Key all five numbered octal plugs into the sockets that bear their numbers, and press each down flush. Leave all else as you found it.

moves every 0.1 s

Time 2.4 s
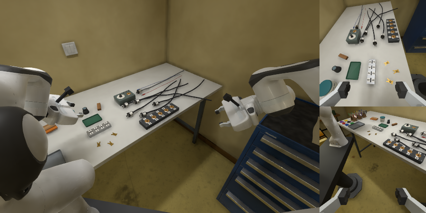C538 R573619382416554507510504599080e602530276 L403613393551560562570513430080e439536271

R500500500500500500465 L500500500500500500465
R498500502502498499500 L501501502501502501500
R495501506505495497500 L504502504503506503500
R491502510507492495500 L506504507505509505500
R488502513510490494500 L507504510506511507500
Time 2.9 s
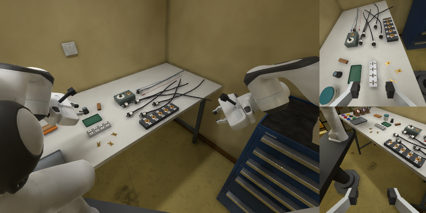C538 R570619386419558504501495600045e601531279 L405614396553560560561522424045e437535274

R487502515511489493500 L508505511507513508500
R486502515511488493500 L509506511507514508500
R487502515512488493500 L509505511507514508500
R487502515512489493500 L509505511507513507500
R486502515512489493500 L508505511508513507500
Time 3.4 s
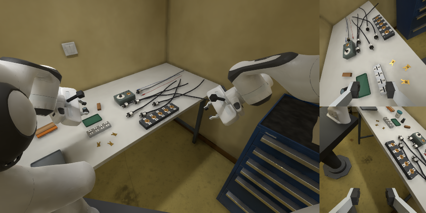C538 R563620394427568500476474594045e599532286 L410617402559561553534541415045e431532281

R486502515512488493500 L508506511508514508500
R487502515511488493500 L508505511507513508500
R487502515511489493500 L509505510507513507500
R487502515512489493500 L509505510507513508500
R487502515512489493500 L509506511507513508500
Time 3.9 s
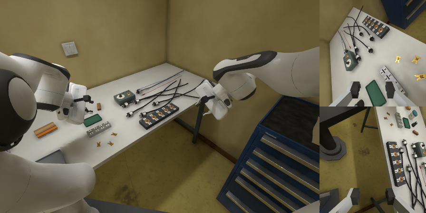C538 R555621403437578500451460577045e597533293 L415620408563563545503556417045e427531289

R487502515512489493500 L509505511507514508500
R486502515512489493500 L508506511507514508500
R486502515512489493500 L508505511507513507500
R488502516511489493500 L509505511507513507500
R487502515511488492500 L508506511508513508500
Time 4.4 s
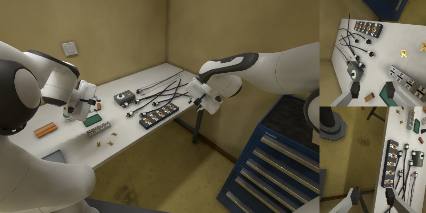C538 R548623412448585505429454553045e594536299 L420623414564567537473566430045e424530298

R487502515512488493500 L508506510508513508500
R486502515512489493500 L509505510507513508500
R487502515512489493500 L509505511507513508500
R487501516512488493500 L508506511507514508500
R487502516512489493500 L508506511507513508500
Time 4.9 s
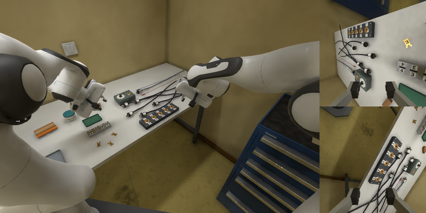C538 R541623420458590514413456524045e591538305 L424626420562572530446568451045e422530305

R486502516512489493500 L509505511507513508500
R486502515512488493500 L508505511507513508500
R487502515512489493500 L507506511507513508500
R487502515512489494500 L509505511508514507500
R487501515512488494500 L509505510508514507500
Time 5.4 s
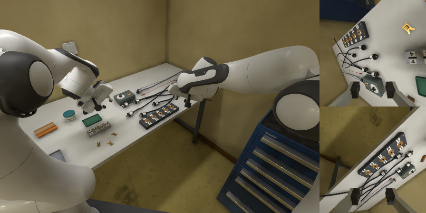C538 R533624429466590526406467493045e588542310 L429629426559577525426564478045e421531312

R487502516512488493500 L508506511507513508500
R486502516512489493500 L508506511507513508500
R486501516512489493500 L508505511508513508500
R487502516512489493500 L508505511508513508500
R486502515512488494500 L508505511507513508500
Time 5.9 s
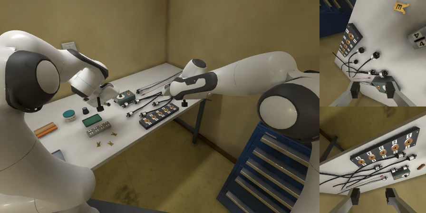C538 R526625438471588539407485466045e584546316 L434632433552583522415552508045e421533319

R488502515511489494500 L508506511507513508500
R489501514510490494500 L509506511508513508500
R490501511508492496500 L508506511507513508500
R493501507506495497500 L508505511507513508500
R497500504504497498500 L508505512508514508500
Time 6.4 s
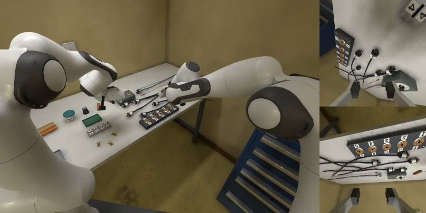C538 R520626444473584547413500450045e581551320 L438635439545587521414535538045e422535325

L508506511508514508500
L508506511507513508500
L508505511507513508500
L508505512508513508500
L508505511508513507500
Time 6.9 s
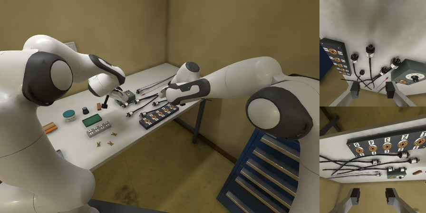C538 R520626444472583548414500450045e580551321 L443639445536590523424514564045e422537331

L508505510507512507500
R500500501 L506505510506511507500
L505504508505509505500
L504502506504506504500
L503502502502503502500
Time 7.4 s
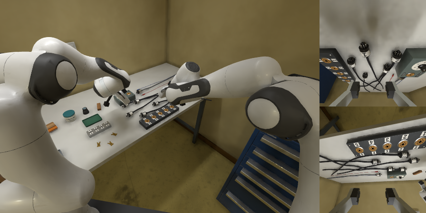C538 R520626445472583548414500450045e580551321 L446641450531591526436500577045e423539335

L501501501
L499500500500500500500
hold
hold
L508502504500501500500
L519504511500502500500
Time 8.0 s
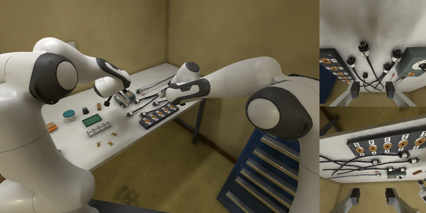C538 R520626445472583548414500450045e581551321 L447641450531591526437500577045e423539336

L531508517500503500500
L538510522501503499500
L544511525501504499500
L546511525501504499500
L546511525501504499500
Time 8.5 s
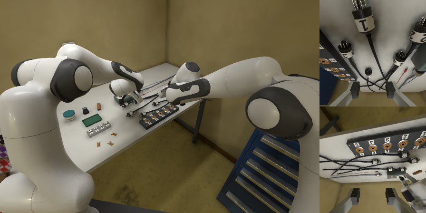C538 R520626445472583548414500450045e580551321 L469646462534591524442500582045e428548349

L546511526501504499500
L543510525501504499500
L539509522501504499500
L531507518
L523506513502502499500
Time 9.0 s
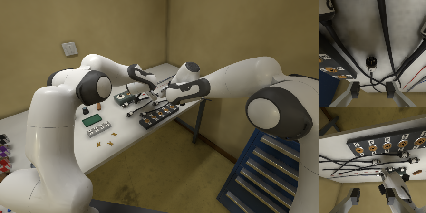C538 R520626444472583548414500450045e580551321 L491652475536591521448501585045e436562361

L513503507
L504501503
hold
L499500500500500500500
L500500500
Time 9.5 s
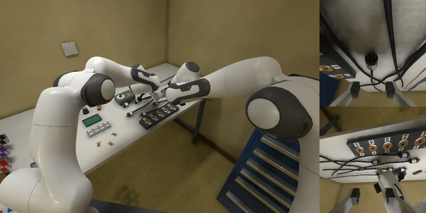C538 R520626445472583548414500450045e580551321 L495652476537590522449500586045e438565363

hold
L500506500
L500516499
L501525499
L501528499
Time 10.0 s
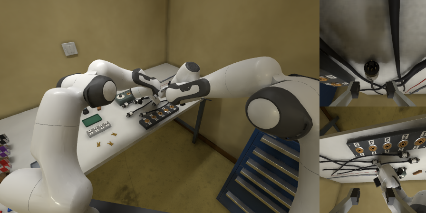C538 R520626445472583548414500450045e580551321 L495660476537590522449500586045e438567365

L501524499
L501518499
L501511499
hold
L500501500
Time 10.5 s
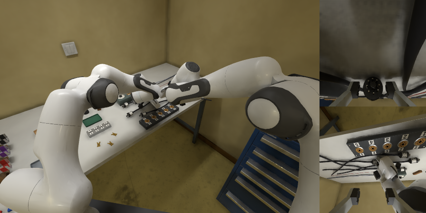C538 R520626445472583548414500450045e580551321 L495667476537590522449500586045e439571367

hold
hold
Le495500501
hold
Le490502503
R502500498 L501500500498500502500
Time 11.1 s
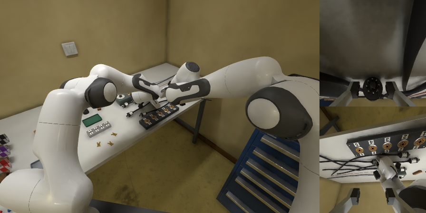C538 R520626445472583548414500450045e580551321 L495667476537590522449500586045e436572368

R503500496 L498501500495500508500
R506500494 L501501499492501513500
R507500493 L501501500491500515500
R506501493 L499501501491500515500
R506500493 L500501499492500515500
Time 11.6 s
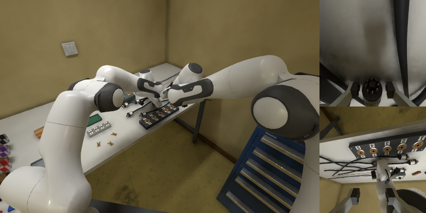C538 R523626441472583548414500450045e582548318 L495668476516598508449501586045e444577368

R505500494 L500501499493500513500
hold
R500500500
hold
L500500500500500500460
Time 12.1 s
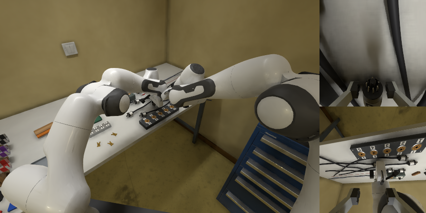C538 R525626440472583548414500450045e583547317 L495668476505600502449500586045e448581369

L500500500500500500460
L500500500500500500460
L500500500
L500500500500500500465
hold
hold
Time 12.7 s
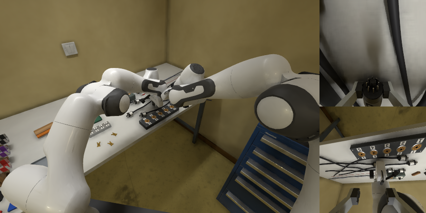C538 R524626440472583548414500450045e583547317 L495668476505600502449500586031e448581369

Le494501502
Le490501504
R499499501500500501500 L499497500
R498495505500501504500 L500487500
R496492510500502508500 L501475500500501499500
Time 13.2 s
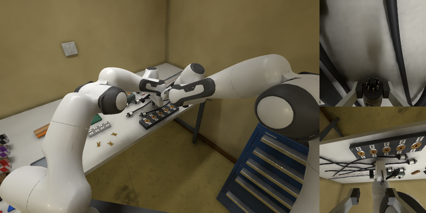C538 R524625441470583548413498450045e583548318 L495666475504600502449500586031e445580370

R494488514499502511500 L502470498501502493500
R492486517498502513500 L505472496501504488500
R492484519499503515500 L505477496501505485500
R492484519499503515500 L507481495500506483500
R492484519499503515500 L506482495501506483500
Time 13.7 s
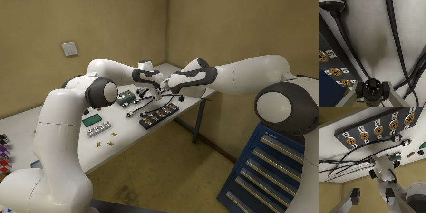C538 R520617450453574548414475455045e587552324 L497652474526597503457509590031e437571367

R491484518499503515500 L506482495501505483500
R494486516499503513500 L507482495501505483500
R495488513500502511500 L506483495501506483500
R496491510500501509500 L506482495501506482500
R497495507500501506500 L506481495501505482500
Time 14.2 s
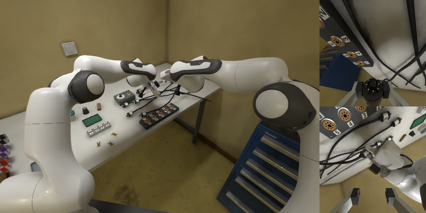C538 R516610458439562549421455459045e590557330 L501642471554584500472518594031e427566366

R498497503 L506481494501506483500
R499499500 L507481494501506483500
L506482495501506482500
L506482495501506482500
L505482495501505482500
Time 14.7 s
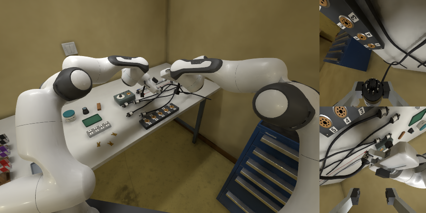C538 R516609459438561550421453460045e590558331 L504632467577563494489522597031e418567366

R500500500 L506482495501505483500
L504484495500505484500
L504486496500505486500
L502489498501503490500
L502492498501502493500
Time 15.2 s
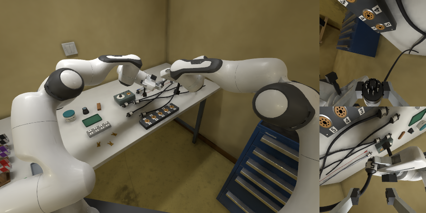C538 R516609459438561550421453460045e590558331 L507624465590542488503522597031e411570367

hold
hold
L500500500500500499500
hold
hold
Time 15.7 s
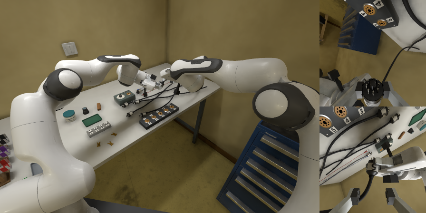C538 R516609459438561550421453460045e590558331 L507623465591539487504522597031e410571368

hold
R496504502501500503500
R493509505501500507500
R491515508502501510500
R490515510503501511500
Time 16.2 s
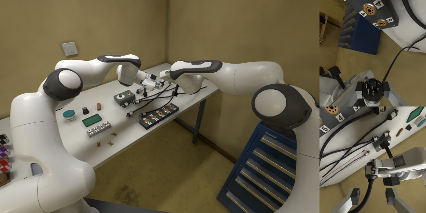C538 R513612461433554551426447459045e592563335 L507623465591539487504522598031e410571368

R486515511502501509500
R485513513501501506500
R486510510501500503500
R489507507
R494503504
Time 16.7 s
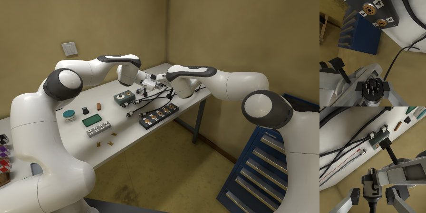C538 R506619467429546553431441458045e590574342 L507623465591539487504522597031e410571368

hold
R500501500
R500501500500500500460
R500501500500500500460
R500500500500500500460
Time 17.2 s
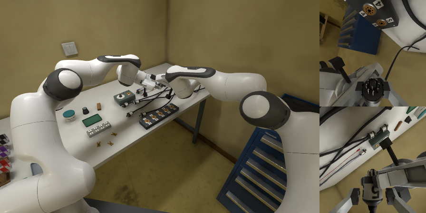C538 R506619467429546553431441458045e589575342 L507623465591539487504522597031e410571368

hold
hold
R499500499500500500469
L500500500500500500514
hold
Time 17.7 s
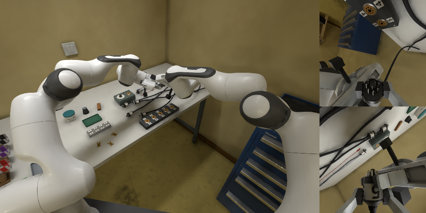C538 R506619467429546553431441458031e589574342 L507623465591539487505522597031e410571368

hold
hold
R500500500
hold
L498499501
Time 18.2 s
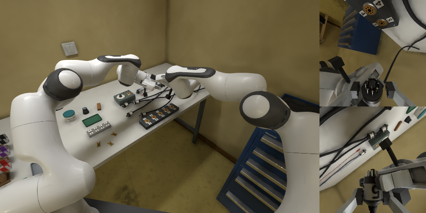C538 R506619467429546553431441458031e589575342 L507623465591539487504522597045e410571368

L488495502
R501501500500500499500 L476492503
R503505498500502496500 L466493506500499504500
R507510496501504491500 L464498508501498509500
R512514494501505487500 L470506508502497514500
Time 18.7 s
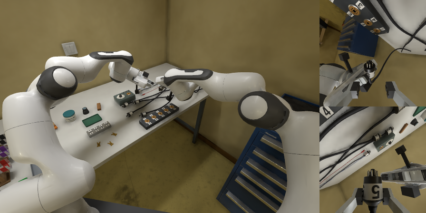C538 R507622466434550555426446460031e588573341 L494621467589545489501521598045e406567365

R515516493501506484500 L478515508502495516500
R517519493501508483500 L484519508502495517500
R516519492502508483500 L483518508502495518500
R516518492502508482500 L483518508502495518500
R517518492502508482500 L484517507502495518500
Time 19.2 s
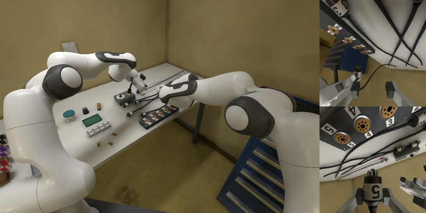C538 R517634461462567564407475471031e576566333 L481631472568573500485515598045e411563362

R516517493502508482500 L483518507502494518500
R517518494502508483500 L483518508502494518500
R514522499501506486500 L482518508503495519500
R511528506501504490500 L482518508503495519500
R509527509 L484518507502495518500
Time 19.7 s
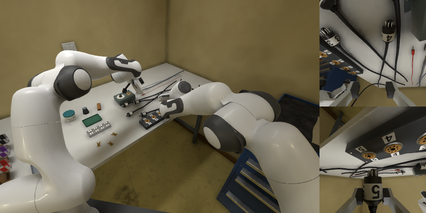C538 R524647461486572568402499481031e560570328 L471640477540591509471503596045e419561362

R504520508501501499500 L483518508502495518500
R502510504 L483517508502495518500
L483517507502495518500
R501499500 L484516506502495517500
R500500500 L486513506502496514500
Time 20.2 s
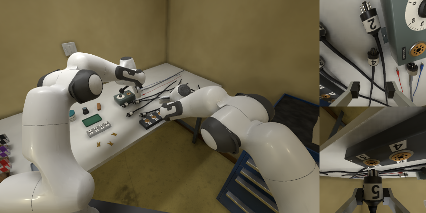C538 R525650463487572568402500481031e559574330 L462649481509598515463489592045e426563363

L490510505502497511500
L493508503501498508500
L498504501501499505500
hold
hold
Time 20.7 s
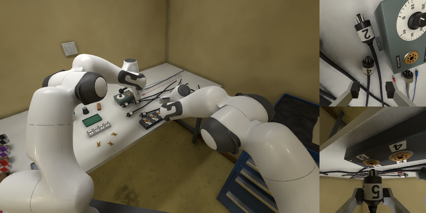C538 R525650463487572568402500481031e559574330 L459652482498599517462484591045e430565364

hold
L500500500
hold
R500501501501499500500 L499506499500500500495
R501503502502498500500 L498515498499500500500
R501506503503498499500 L498524497
R500507503502500500500 L498528498500500501500
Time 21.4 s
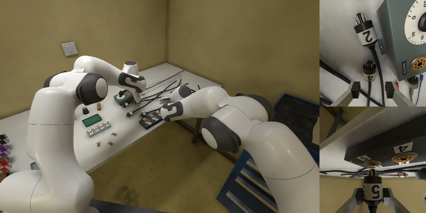C538 R525652463486570570402501479031e560575331 L458658481498599516462485591040e429567366

R500506502 L499525499
R501504502500501500500 L500521499
R501503500500500499500 L500512500
R499503500500496499500
R500504500500496500500
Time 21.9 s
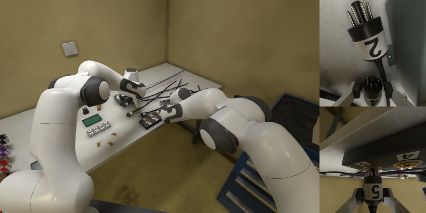C538 R525654464485570570402501478031e561577333 L458667481497599516462484591040e430570368

R501504500499500501500
R500502499500503500500
hold
hold
hold
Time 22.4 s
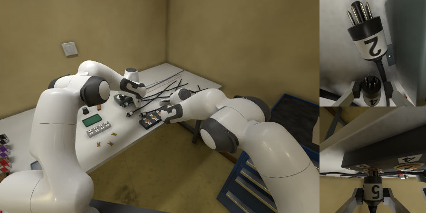C538 R525655464485569571402500479031e560578333 L458667481497599516462484591040e430570368

R500502500
hold
hold
hold
hold
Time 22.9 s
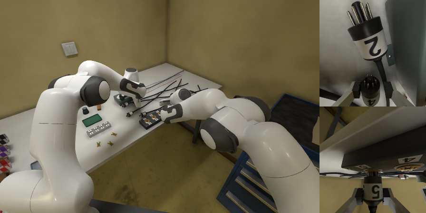C538 R525655464485570570402500479031e560578333 L458667481497599516462484591040e430570368

hold
hold
R500505499 L501502498
R500508499 L501504497
R500511499499499500500 L501503498
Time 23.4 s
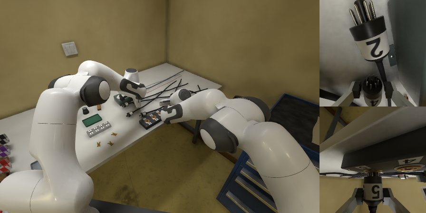C538 R525655464485569571402500479031e560578333 L458667481498599516462484591040e430570368

R500513499
R500513498500500499500
R500514498501500498500
R500515499497500499500
R501515500494500501500
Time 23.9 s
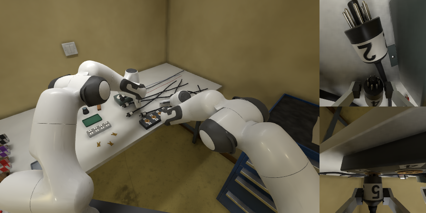C538 R525656464485568571402501479031e560579333 L458667480497599516462484591040e430570368

R501515498498500500500
R500515497503500498500 L500501500
R500516498499500499500
R501517499493500501500
R501517498496500499500
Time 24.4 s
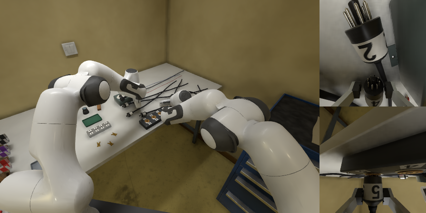C538 R525656464484569571402499479031e561579334 L458667480497599516462484591040e430570368

R500516497502500497500
R500515497500500498500
R500514498495500499500
R500509499
R500504499497500500500
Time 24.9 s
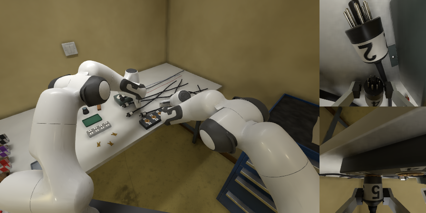C538 R525657464485569571402501479031e560579333 L458667480497599516462484591040e430570368

R500501499
R500499499499500500500
hold
hold
L500501500500497500500
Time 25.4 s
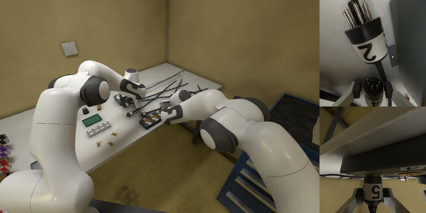C538 R525657464485569570402500479031e561579333 L458667480497599516462484591040e430570367

L500501500500494500500
L500501500499493500500
L499500500499492500500
L500500500500493500500
L500500500500495500500
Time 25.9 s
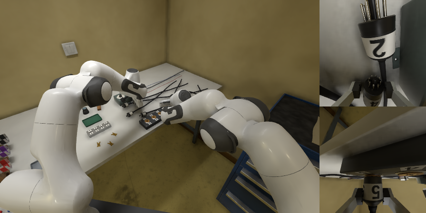C538 R525657464485569570402500479031e561579333 L459667480495599515450484585040e432570368

hold
hold
hold
L500501500500504500500
L500501500500508500500
L500500501500510500500
